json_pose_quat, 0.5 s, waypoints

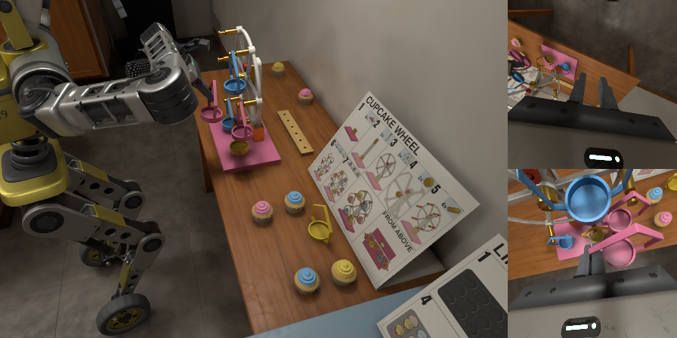R 432 -177 243, 53 -16 -83, -28 -96 1, 2. L 318 202 372, 18 -29 -94, 18 95 -26, 24. Base. Camera 117 -960 768, 36 62 -70, 86 -50 0
{"right": {"position": [0.432, -0.177, 0.243], "rotation": [0.045, 0.948, -0.134, 0.285], "gripper": 0.002}, "left": {"position": [0.318, 0.202, 0.372], "rotation": [0.103, 0.077, 0.982, -0.140], "gripper": 0.024}, "base": [0.000, 0.000, 0.000]}

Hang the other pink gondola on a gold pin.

{"right": {"position": [0.490, 0.017, 0.218], "rotation": [0.046, 0.928, -0.117, 0.349], "gripper": 0.000}, "left": {"rotation": [0.104, 0.077, 0.982, -0.141]}}
